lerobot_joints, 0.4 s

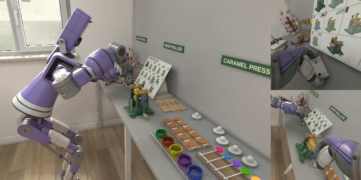R joints 89 92 -27 111 113 -80 -16, 417 -353 254, 0 0 -100, 77 64 0, 28, tips 15 25 124, 24 69 125, 6 68 125, -10 40 66. L joints 82 25 -49 95 10 -105 105, 626 167 17, 28 -13 -95, -45 -89 -1, 75, tips 15 -4 124, 23 -93 126, 7 -93 125, -10 -41 59. Torso joints 332. Base. Camera 112 -1348 592, 32 88 -35, 94 -34 1
{"right_j1.pos": 88.7, "right_j2.pos": 91.9, "right_j3.pos": -27.0, "right_j4.pos": 111.3, "right_j5.pos": 112.7, "right_j6.pos": -80.4, "right_j7.pos": -15.6, "right_grip.pos": 29, "right_thumb_x.pos": 15.1, "right_thumb_y.pos": 25.3, "right_thumb_z.pos": 124.1, "right_index_x.pos": 23.8, "right_index_y.pos": 68.6, "right_index_z.pos": 125.2, "right_middle_x.pos": 6.4, "right_middle_y.pos": 68.0, "right_middle_z.pos": 125.5, "right_ring_x.pos": -10.0, "right_ring_y.pos": 40.1, "right_ring_z.pos": 66.1, "left_j1.pos": 81.9, "left_j2.pos": 24.6, "left_j3.pos": -49.3, "left_j4.pos": 94.7, "left_j5.pos": 10.0, "left_j6.pos": -105.2, "left_j7.pos": 105.4, "left_grip.pos": 78, "left_thumb_x.pos": 14.8, "left_thumb_y.pos": -3.7, "left_thumb_z.pos": 124.5, "left_index_x.pos": 23.5, "left_index_y.pos": -93.2, "left_index_z.pos": 125.6, "left_middle_x.pos": 6.6, "left_middle_y.pos": -93.4, "left_middle_z.pos": 125.3, "left_ring_x.pos": -10.0, "left_ring_y.pos": -40.7, "left_ring_z.pos": 59.0, "t1.pos": 331.6, "forward.pos": 0.0, "left.pos": 0.0, "turn_left.pos": 0.0}

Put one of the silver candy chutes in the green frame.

{"right_j1.pos": 88.7, "right_j2.pos": 91.9, "right_j3.pos": -27.0, "right_j4.pos": 111.4, "right_j5.pos": 112.7, "right_j6.pos": -80.4, "right_j7.pos": -15.5, "right_grip.pos": 30, "right_thumb_x.pos": 15.0, "right_thumb_y.pos": 24.3, "right_thumb_z.pos": 124.8, "right_index_x.pos": 24.1, "right_index_y.pos": 68.8, "right_index_z.pos": 125.4, "right_middle_x.pos": 6.3, "right_middle_y.pos": 67.6, "right_middle_z.pos": 125.0, "right_ring_x.pos": -10.0, "right_ring_y.pos": 40.7, "right_ring_z.pos": 66.4, "left_j1.pos": 85.6, "left_j2.pos": 25.2, "left_j3.pos": -46.5, "left_j4.pos": 98.4, "left_j5.pos": 13.2, "left_j6.pos": -108.9, "left_j7.pos": 100.3, "left_grip.pos": 62, "left_thumb_x.pos": 16.0, "left_thumb_y.pos": -27.3, "left_thumb_z.pos": 123.3, "left_index_x.pos": 22.5, "left_index_y.pos": -80.7, "left_index_z.pos": 126.4, "left_middle_x.pos": 6.4, "left_middle_y.pos": -80.9, "left_middle_z.pos": 124.9, "left_ring_x.pos": -10.0, "left_ring_y.pos": -42.4, "left_ring_z.pos": 55.6, "t1.pos": 331.6, "forward.pos": 0.0, "left.pos": 0.2, "turn_left.pos": 0.0}
